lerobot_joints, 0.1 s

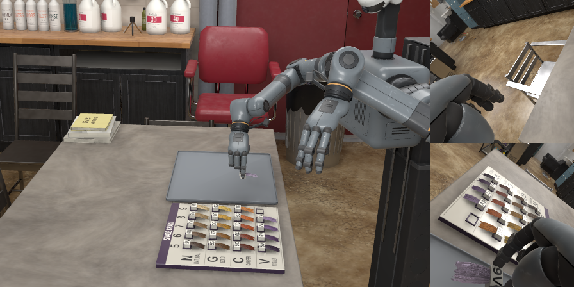R joints 5 76 -29 132 80 -46 -25, 421 -194 852, 0 4 -100, 39 92 3, 10, tips 16 29 123, 25 65 125, 6 45 64, -14 43 56. L joints -11 82 35 134 64 -104 72, 434 442 1153, 0 0 -100, -71 -70 0, 96, tips 17 13 122, 29 -106 123, 6 -107 125, -18 -107 121. Torso joints 657. Base. Camera 944 1599 1633, -22 -91 -34, -97 22 2
{"right_j1.pos": 5.1, "right_j2.pos": 76.1, "right_j3.pos": -29.0, "right_j4.pos": 131.6, "right_j5.pos": 80.2, "right_j6.pos": -46.0, "right_j7.pos": -25.1, "right_grip.pos": 10, "right_thumb_x.pos": 16.3, "right_thumb_y.pos": 28.8, "right_thumb_z.pos": 123.2, "right_index_x.pos": 25.2, "right_index_y.pos": 65.3, "right_index_z.pos": 124.7, "right_middle_x.pos": 5.6, "right_middle_y.pos": 44.9, "right_middle_z.pos": 63.6, "right_ring_x.pos": -13.5, "right_ring_y.pos": 42.5, "right_ring_z.pos": 56.3, "left_j1.pos": -11.2, "left_j2.pos": 82.5, "left_j3.pos": 35.0, "left_j4.pos": 133.7, "left_j5.pos": 63.7, "left_j6.pos": -104.5, "left_j7.pos": 71.7, "left_grip.pos": 100, "left_thumb_x.pos": 17.0, "left_thumb_y.pos": 12.7, "left_thumb_z.pos": 122.0, "left_index_x.pos": 29.1, "left_index_y.pos": -106.0, "left_index_z.pos": 123.5, "left_middle_x.pos": 5.6, "left_middle_y.pos": -106.9, "left_middle_z.pos": 124.6, "left_ring_x.pos": -18.0, "left_ring_y.pos": -107.0, "left_ring_z.pos": 121.0, "t1.pos": 656.7, "forward.pos": 0.0, "left.pos": 0.0, "turn_left.pos": 0.0}

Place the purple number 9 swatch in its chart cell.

{"right_j1.pos": 8.1, "right_j2.pos": 68.7, "right_j3.pos": -35.9, "right_j4.pos": 134.5, "right_j5.pos": 64.0, "right_j6.pos": -48.0, "right_j7.pos": -10.6, "right_grip.pos": 0, "right_thumb_x.pos": 18.8, "right_thumb_y.pos": 40.7, "right_thumb_z.pos": 120.1, "right_index_x.pos": 24.2, "right_index_y.pos": 55.0, "right_index_z.pos": 120.9, "right_middle_x.pos": 5.6, "right_middle_y.pos": 45.0, "right_middle_z.pos": 63.5, "right_ring_x.pos": -13.4, "right_ring_y.pos": 42.6, "right_ring_z.pos": 56.3, "left_j1.pos": -11.2, "left_j2.pos": 82.5, "left_j3.pos": 34.9, "left_j4.pos": 133.7, "left_j5.pos": 63.8, "left_j6.pos": -104.4, "left_j7.pos": 71.7, "left_grip.pos": 100, "left_thumb_x.pos": 17.0, "left_thumb_y.pos": 12.7, "left_thumb_z.pos": 122.0, "left_index_x.pos": 29.1, "left_index_y.pos": -106.0, "left_index_z.pos": 123.5, "left_middle_x.pos": 5.6, "left_middle_y.pos": -106.9, "left_middle_z.pos": 124.6, "left_ring_x.pos": -18.0, "left_ring_y.pos": -107.0, "left_ring_z.pos": 121.0, "t1.pos": 656.7, "forward.pos": 0.0, "left.pos": 0.0, "turn_left.pos": 0.0}
